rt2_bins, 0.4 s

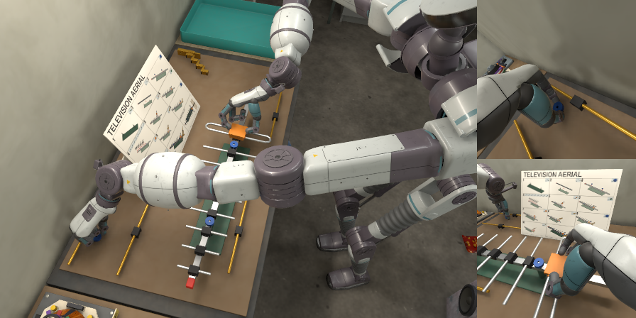R 573 -168 110, 20 50 -85, 93 -37 0, 30, tips 25 24 136, 24 93 138, 9 56 79. L 1045 140 30, 1 0 -100, -77 -64 0, 10, tips 22 -36 153, 24 -77 155, 9 -56 78. Base. Camera 730 688 1119, -11 -58 -80, -99 13 5

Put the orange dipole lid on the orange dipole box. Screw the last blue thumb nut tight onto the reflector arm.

0 129 129 122 128 128 128 223 128 128 128 129 128 127 128 128 127 128 128 128 128 128 128 255 129 128 128 128 128 128 128 128 128 128 128 128
